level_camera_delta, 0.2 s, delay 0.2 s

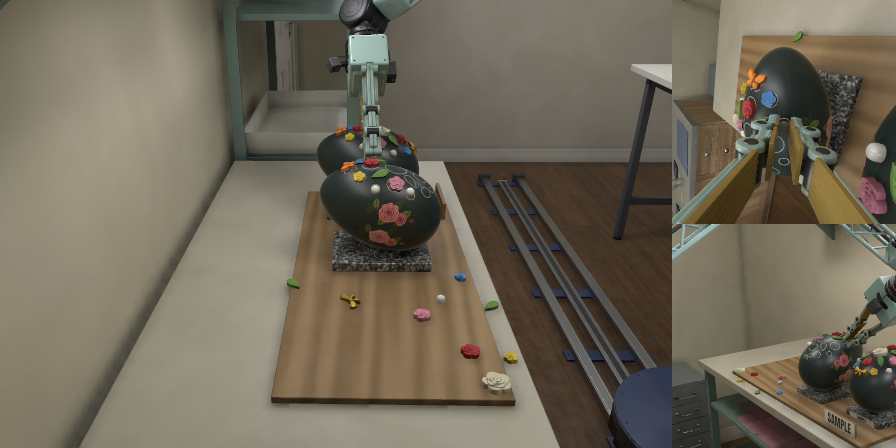R 71 377 1152, 3 66 -75, -2 75 66, 13. Base. Camera 1446, 0 43 90, 100 1 0

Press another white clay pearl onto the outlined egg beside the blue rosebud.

R500506493500500500496 B500500500
